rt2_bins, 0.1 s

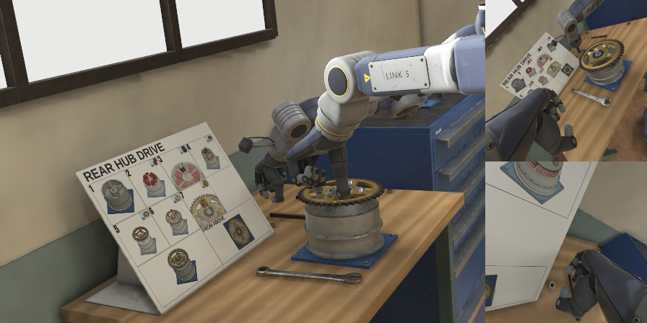R 613 -189 63, 0 0 -100, 67 -74 1, 14, tips 17 26 106, 18 67 107, 6 43 74, -10 40 66, -21 39 60. L 393 220 203, 0 0 -100, -76 65 0, 15, tips 18 -26 106, 17 -68 108, 6 -43 74, -10 -40 66, -21 -39 60. Base. Camera 171 1263 544, 32 -92 -24, -95 -29 -12

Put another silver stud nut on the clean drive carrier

0 128 128 127 128 128 127 219 128 128 128 128 128 128 128 128 128 128 128 128 128 128 128 128 128 128 128 128 128 215 128 128 128 128 128 128 128 128 128 128 128 128 128 128 128 128 128 128
